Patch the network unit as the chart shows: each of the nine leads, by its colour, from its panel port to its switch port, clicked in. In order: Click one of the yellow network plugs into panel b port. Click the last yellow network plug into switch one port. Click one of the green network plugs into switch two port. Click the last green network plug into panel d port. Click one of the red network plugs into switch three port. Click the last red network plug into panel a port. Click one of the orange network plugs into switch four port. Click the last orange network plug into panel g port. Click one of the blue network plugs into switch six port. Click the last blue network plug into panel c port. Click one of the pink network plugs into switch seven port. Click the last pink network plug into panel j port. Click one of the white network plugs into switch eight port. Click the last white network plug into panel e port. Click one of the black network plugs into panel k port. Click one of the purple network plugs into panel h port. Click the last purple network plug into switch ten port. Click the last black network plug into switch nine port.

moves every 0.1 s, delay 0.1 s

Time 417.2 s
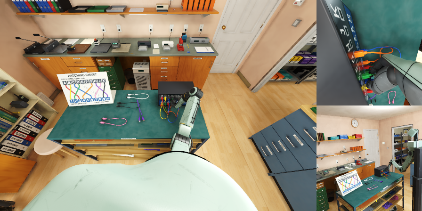C552 R525671404431526567499593464000t514552646i523574651m508554576r487551567e529648299 E530552

R495500506501503499500
R498500508500495501500
R499501508500494501500
hold
R497500507
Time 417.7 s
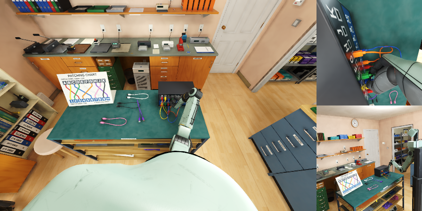C552 R525671404431526567499593464000t515551646i523574651m508554576r487551567e528649298 E530552

R497500507
hold
R497500508501500500500
R497500509502500500500
R496500509504502499500
R495500508504504499500
R496501508504502499500
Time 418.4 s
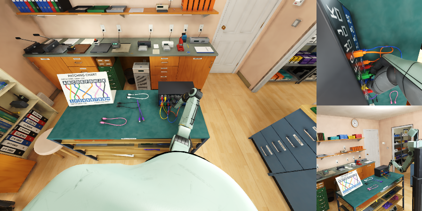C552 R525671405431525569499594466000t514552646i522574651m508554576r487551567e528649297 E530552

R498502509503497500500
R500501510502492501500
R502500510501490501500
R499499509502497500500
R495499507503506499500
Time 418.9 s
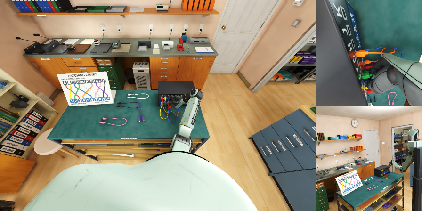C552 R525671405426522564501595468000t514552646i522574651m508554576r487551567e530647299 E530552

R492500506503511498500
R491502506504512498500
R494502507502504499500
R498500509500494501500
R499500509500493501500
